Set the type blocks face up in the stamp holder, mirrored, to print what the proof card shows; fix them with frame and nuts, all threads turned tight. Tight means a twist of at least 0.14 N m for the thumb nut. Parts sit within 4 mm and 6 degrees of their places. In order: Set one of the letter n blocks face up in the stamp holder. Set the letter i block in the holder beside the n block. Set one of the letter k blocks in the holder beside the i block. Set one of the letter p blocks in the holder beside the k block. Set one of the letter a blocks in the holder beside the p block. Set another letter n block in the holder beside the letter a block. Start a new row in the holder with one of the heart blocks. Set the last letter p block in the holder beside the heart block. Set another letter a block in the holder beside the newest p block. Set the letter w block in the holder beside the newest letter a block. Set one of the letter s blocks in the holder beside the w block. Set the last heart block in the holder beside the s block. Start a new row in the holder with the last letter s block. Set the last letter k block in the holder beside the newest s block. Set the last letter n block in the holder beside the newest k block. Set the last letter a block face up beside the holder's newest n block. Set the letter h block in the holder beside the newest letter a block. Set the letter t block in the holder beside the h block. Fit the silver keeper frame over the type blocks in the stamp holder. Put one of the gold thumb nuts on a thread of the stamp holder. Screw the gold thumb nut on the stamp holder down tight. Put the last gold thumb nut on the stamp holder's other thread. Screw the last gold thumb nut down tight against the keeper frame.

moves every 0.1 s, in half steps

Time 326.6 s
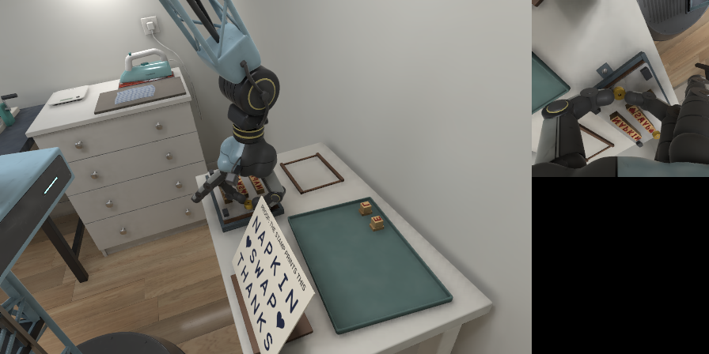C534 R475617391483598508410481540015t500479658i530613667m500517659r470608670e441450344

R498502498509608517500m500494497r500501499
R496502498505616508500t500505498i500495503m500493496r500501499
R494502500502620502500i500495503
R494502502502620502500i500494503r500503498
R494504502502618502500i500494503
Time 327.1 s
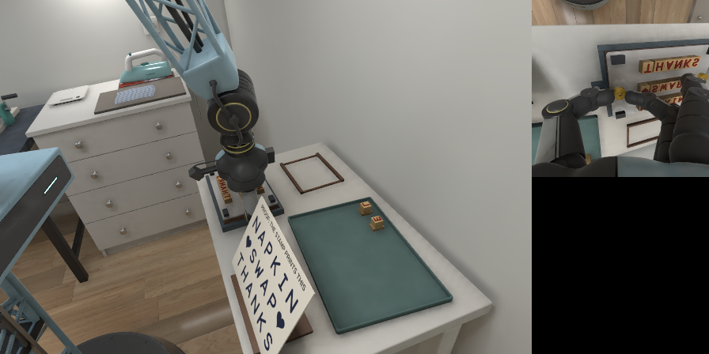C534 R475617390495597524478476594015t500479657i530605672m500517660r470603673e437446341

R494504504500610502500i500495503
R494502504496588502500i500494503
R494502504492564505500
R495502506491552507500e472492575
R497502506491552507500
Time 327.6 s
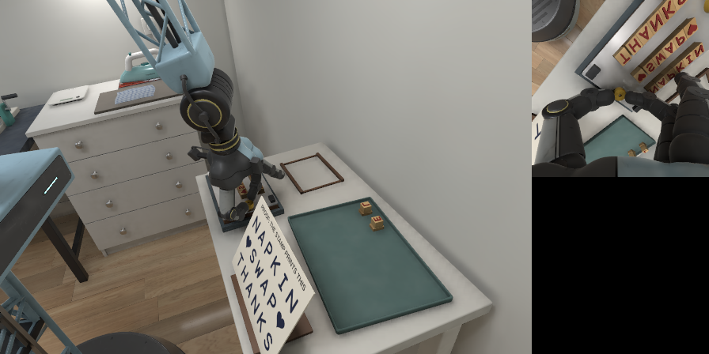C534 R475616390510598517550480584015t500479657i530597675m500517659r470604673e429442354

R496504504489548507500t500504499i500498501m500492496e472498577
R496502504487542509500
R496502504487538513500e480506570
R496502502489538513500
R498502502487540513500e490510553
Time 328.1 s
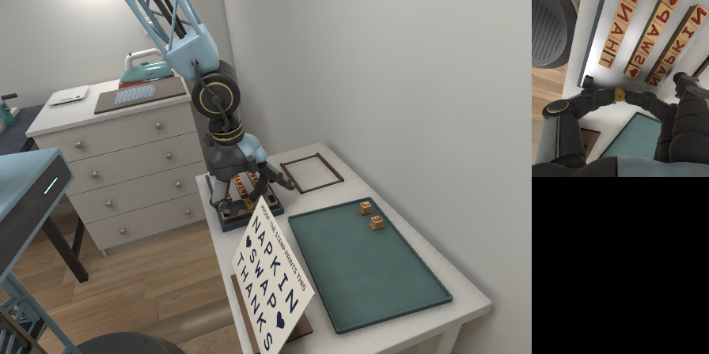C534 R475616391506600506578492562015t500479658i530596676m500517659r470604673e424443370

R498502500489546511500
R498504500493572511500
R498504498495600508500
R498504498497616512500
R496504498499608514500t500502499i500499500m500494498r500503498
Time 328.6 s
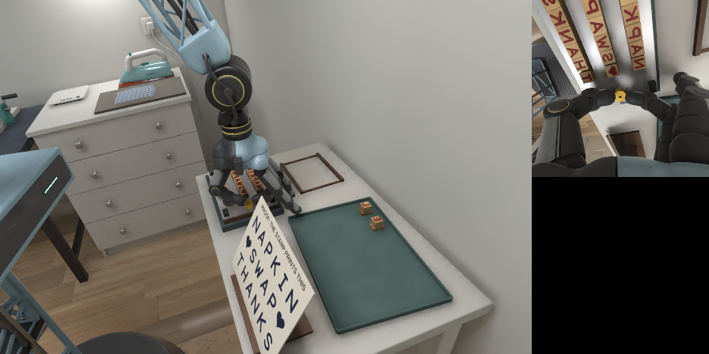C534 R476616391498600501600502490015t500480658i530596676m500518659r470604673e421446383

R496504498501568510500t500501500i500499500m500498500r500501499
Rt500499500i500501500m500499500r500501500
Rt500498500i500501500m500501500
R496504498500492500500r500502499
R496504498500452494500t500498500
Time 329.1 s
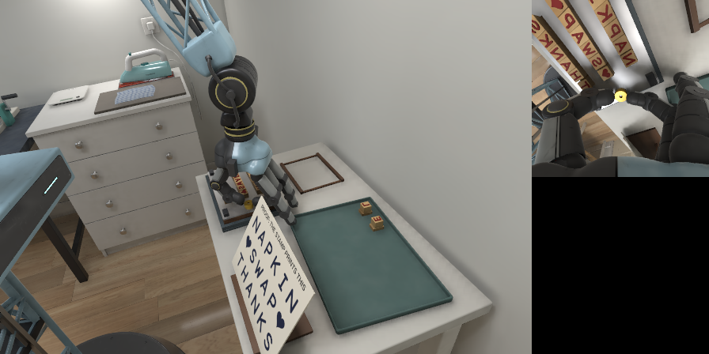C534 R475616390496600501597505476018t500479658i530596676m500519659r470605672e421447385

R496502500499410488500i500502499r500501500
R496500500499388488500r500501499
R498500500501390492500
R498500500505416492500
R500498498509444487500e508488451
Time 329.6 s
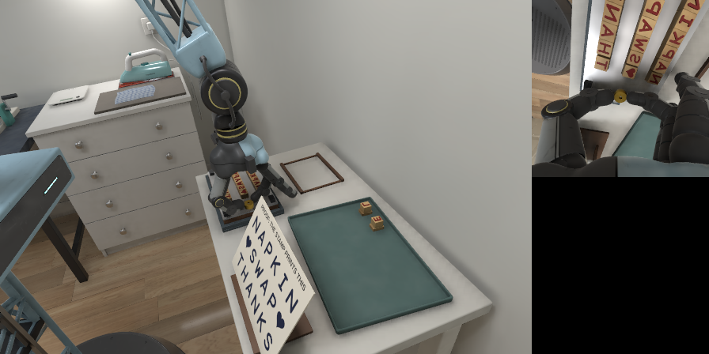C534 R475617391503600502584497553019t500478658i530597676m500520659r470601675e423444375

R498498498513458487500r500505497e506488453
R498502498513460487500i500503498r500508495
R500502498513460487500i500514492r500510493e521494434
R500500498511458489500i500515491r500508495
R500498498511454493500m500501501r500507495e528502423
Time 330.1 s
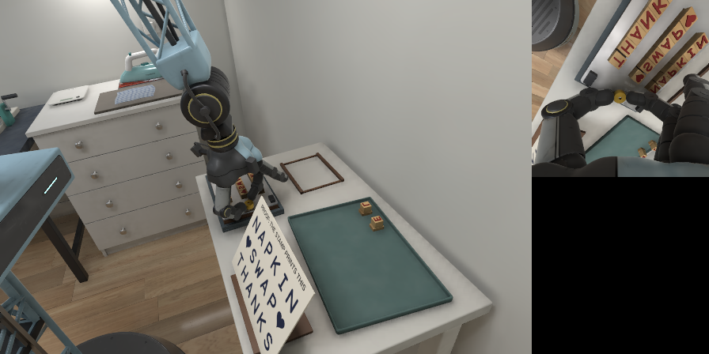C534 R474617391511598515554482582018t500478658i530610668m500519659r470607671e427442361

R502498498512450495500r500507495
R504498498512450495500r500507495e532510421
R504498498510436497500
R502500500506412500500r500507495e533520443
R504502498502392500500r500506496
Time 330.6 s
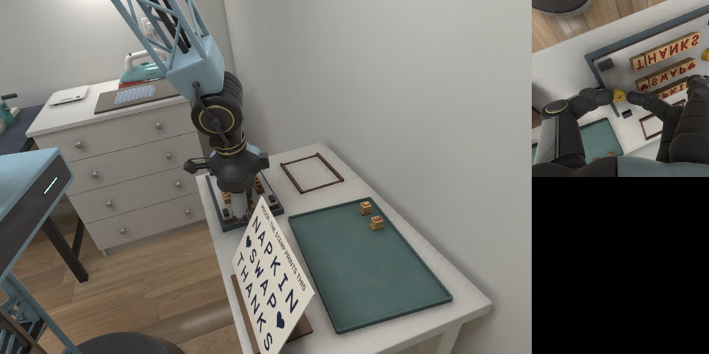C534 R474617391500597525496475597020t500477658i530613666m500520660r470614666e434445344

R504500500500384500500
R504500500500384500500
R502500500500384502500
R500502500494386497500i500512491m500497500r500510491e523520514
R500500502487390483500m500499500
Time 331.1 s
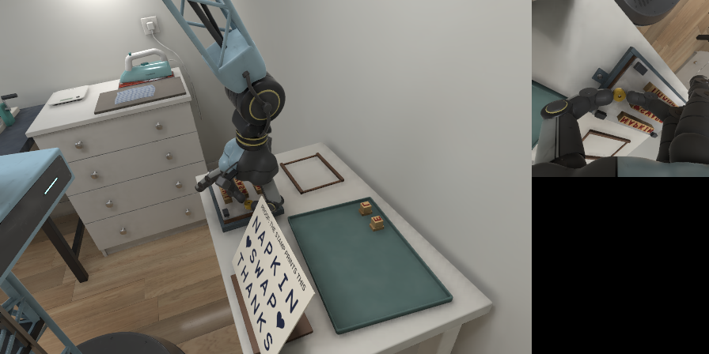C534 R474617390482598511414478547019t500477658i530620662m500519660r470617663e442451339

R498500504488414479500t500503499i500505496m500496499r500507494
R496498502493456487500t500505498i500496503m500494497r500500499
Ri500493506r500495504
Rt500504499i500495504m500498499
Rm500497499
